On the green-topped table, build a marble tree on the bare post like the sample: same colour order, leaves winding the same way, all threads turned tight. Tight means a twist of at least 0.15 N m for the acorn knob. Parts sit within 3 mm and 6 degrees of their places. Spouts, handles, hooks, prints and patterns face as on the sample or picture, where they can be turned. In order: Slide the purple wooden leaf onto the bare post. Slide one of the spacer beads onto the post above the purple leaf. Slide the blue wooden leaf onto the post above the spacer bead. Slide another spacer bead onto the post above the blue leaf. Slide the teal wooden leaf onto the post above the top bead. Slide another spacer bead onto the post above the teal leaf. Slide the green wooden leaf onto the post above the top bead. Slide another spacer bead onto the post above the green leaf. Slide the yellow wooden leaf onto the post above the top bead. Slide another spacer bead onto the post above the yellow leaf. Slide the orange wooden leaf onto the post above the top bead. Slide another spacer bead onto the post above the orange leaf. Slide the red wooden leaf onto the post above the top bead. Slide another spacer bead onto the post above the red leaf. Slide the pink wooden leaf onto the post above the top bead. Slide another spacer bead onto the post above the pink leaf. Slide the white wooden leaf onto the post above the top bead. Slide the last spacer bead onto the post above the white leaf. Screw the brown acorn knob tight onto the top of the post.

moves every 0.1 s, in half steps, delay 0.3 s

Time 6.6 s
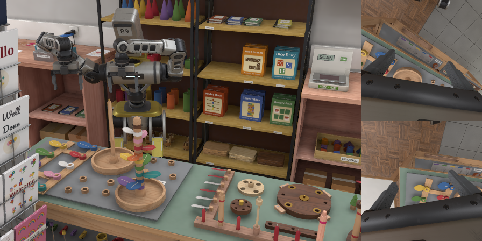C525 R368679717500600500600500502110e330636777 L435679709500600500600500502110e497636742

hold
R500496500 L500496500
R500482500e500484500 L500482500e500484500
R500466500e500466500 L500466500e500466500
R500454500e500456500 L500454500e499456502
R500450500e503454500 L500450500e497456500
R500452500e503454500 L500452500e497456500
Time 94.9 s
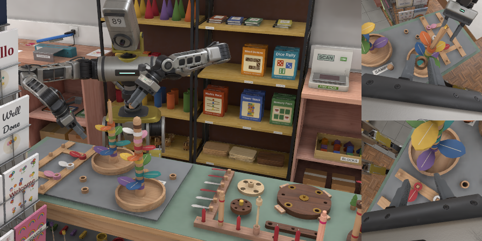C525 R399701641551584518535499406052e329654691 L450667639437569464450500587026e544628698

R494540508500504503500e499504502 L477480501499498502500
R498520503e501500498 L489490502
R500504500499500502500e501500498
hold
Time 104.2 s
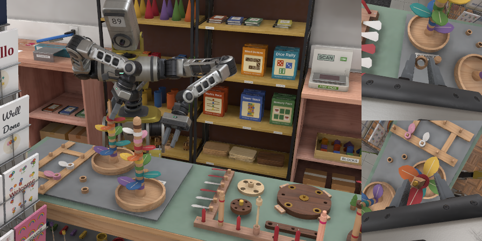C525 R429677638454588485468500595052e393618683 L487698614467569435411501546026e553646700

R512434511500464500500 L464440533500512500500
R494436505500462500500 L461442533500510500500
R483440500500462500500 L458442534500510500500
R472448491500464500500e453476520 L455444534502510501500
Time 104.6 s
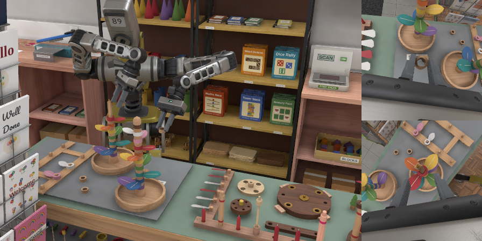C525 R435665641458588477451500587052e395613687 L481684621462569439416501554026e554641703

R465458484500464500500e445480517 L452448534502510501500e484468498
R453472476500462500500 L448450534500508500500
R445488470501462498500 L444452533500508500500
R437510461500464500500 L441456529500510500500
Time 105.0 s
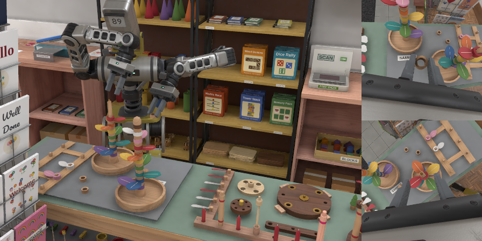C525 R431653640466588466429500570052e387607692 L472672628457569442420500560026e553636704

R434530454500466500500 L440460528500512500500
R434548451500468500500 L435464524500512500500
R434560454500470500500 L432468522499512502500e461468482
R438570457500472500500 L433476517499514502500e461472482
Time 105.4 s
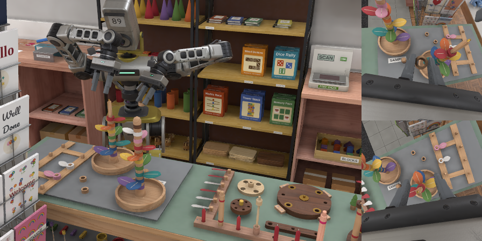C525 R419652633477588458412500548052e371608692 L460662635453569445424501565026e548629702

R441576459500472500500 L439484512500514500500
R444582461500472500500 L452492507500510500500
R446584465500472500500 L468496503500506500500
R450584470500472500500 L484500501
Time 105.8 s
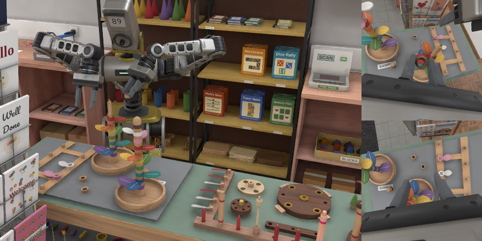C525 R405665623487588454404500527052e355616690 L445656639448569449431501572026e540623698

R450586473500472500500e452548504 L496500499500502500500
R452588474498470499500e458546506 L500500500
R453586476498468499500e460552508
R455586480500468500500
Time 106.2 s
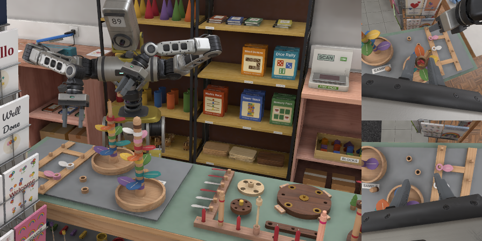C525 R394684616497588453400500506052e343628689 L439655640446569452434501575026e535621695

R456584482500466500500
R461580486500464500500
R464576488500464500500
R472566491500468500500
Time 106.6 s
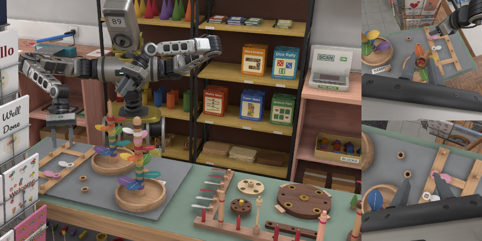C525 R384703611509588453402500482052e334639691 L439655640446569452434501575026e535621695

R479554492500470500500
R488536493500476500500
R494524495500484500500
R500510497
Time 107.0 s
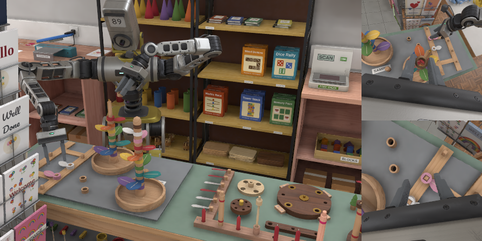C525 R377718609520588457409501458052e329650692 L439655640446569452434501575026e535621695

R500504500
hold
hold
R504516495500498500500 L473504493
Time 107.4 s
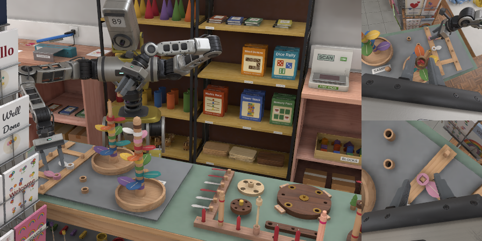C525 R375722608525588460414501450052e329654691 L439655640446569452434501575026e535621695

R506532492 L449508485502500501500
R505540494 L443510483
R502534497 L455508487
R501522498 L476512495
R500514500498498499460e504502495 L493518500
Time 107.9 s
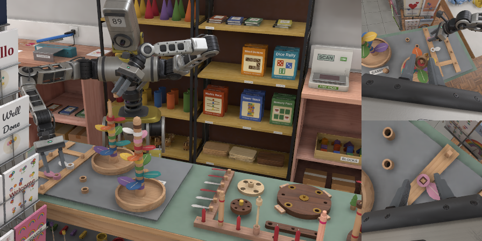C525 R376726607525588460414501449052e330656690 L434656639446569452434500575026e530620692

R500506500500498500460 L500522500
R500500500500500500460 L500526500
R500500500500500500490 L501532498
R500500500498500499490 L500538500e500504497
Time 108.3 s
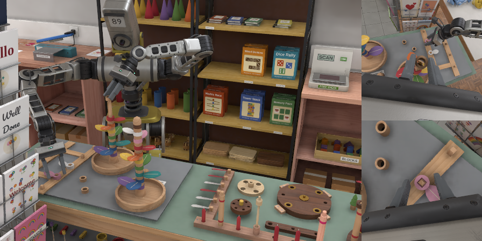C525 R376731607526588460414501448050e331658689 L428658637446569452434500575026e525620689

R500494500494500495490 L502548501e499506494
R500484500486500492500 L500554500e499510492
R500470500489500494500 L500548500
R499456502 L500536500
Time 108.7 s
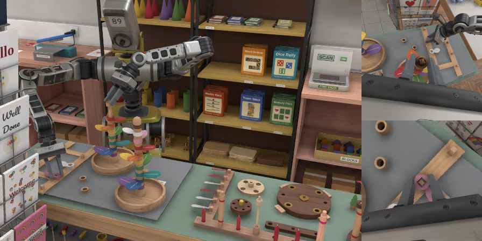C525 R376732607526588460415501448031e331658689 L428665637446569452434500575026e525621688

R499442502500506500500 L500522500
R498436503500510500500 L500514500500500500524
R498428506502514501500
R497424510502516501500
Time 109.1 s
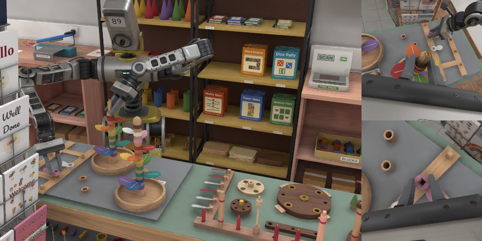C525 R376726607529584454415501448031e328656692 L428675637445569452434500575026e525623686

R495422514502518501500 L500494500
R493424517502518501500e495458521 L502490501
R493424520502520501500e495460521 L508478506
R492424521500520500500e493468522 L516468512501498498500
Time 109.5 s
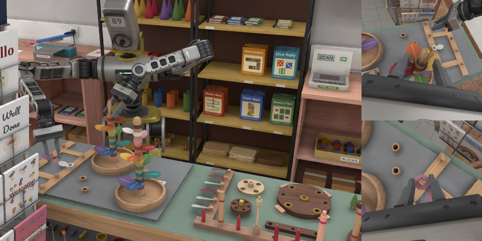C525 R376710608524584452410500457031e326649695 L428677637445569452434500575050e525624685

R491424523500520500500e495470521 L527466517504488495500
R491426526503520500500 L538472523508478493500
R494426525503520500500 L547480520510470493500
R495426526502520501500 L553486512512466491500
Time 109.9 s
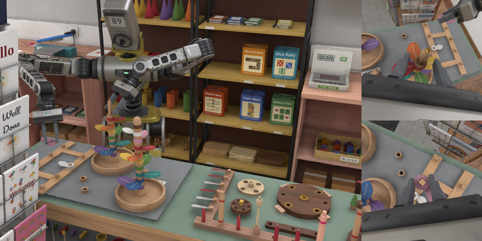C525 R374694612516584449405500470031e325641700 L430673638446569452434500575050e527622688

R497426525502522501500 L552494504513466489500
R499428524502522501500 L550502500514468491500
R502428524503522500500e514462511 L549508494513468492500e495484514
R505428526503522500500e518458509 L548512488513466492500
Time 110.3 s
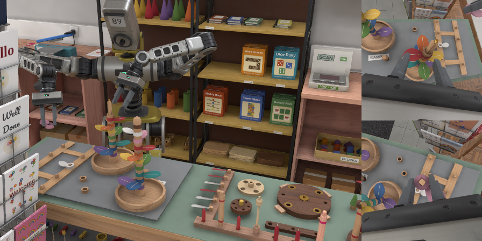C525 R372678618508585448401501485031e324635704 L439668642460575447420499560050e529617694

R510430527502524501500 L542516486515466493500
R517432525502524501500 L537520483516466495500
R525438523502524501500 L534522480515466496500
R532444524500526500500 L531524481515466496500
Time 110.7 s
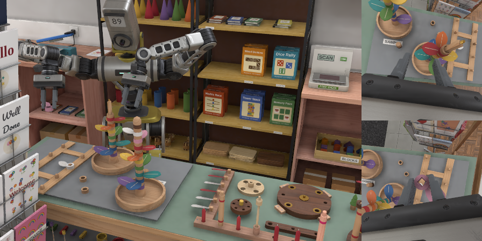C525 R373664622501586448400501500031e327628706 L449669641476582447409500541050e528613696

R541450522501526498500 L528526479515468496500
R549458521503526500500 L524530478516468499500
R559470518503526500500 L521532475514466501500
R564480517500526500500e563460489 L518534476514466501500
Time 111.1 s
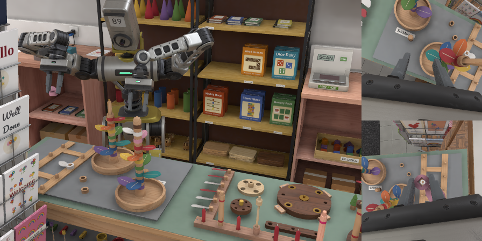C525 R378648629490586450402500521031e334619705 L457674637493589454401500514050e525613694

R567490517500524500500 L513538475516468502500
R570498517503524500500 L510542473516468502500
R574506515503522500500 L510546470515466503500
R574514515501522498500 L508550469514466505500
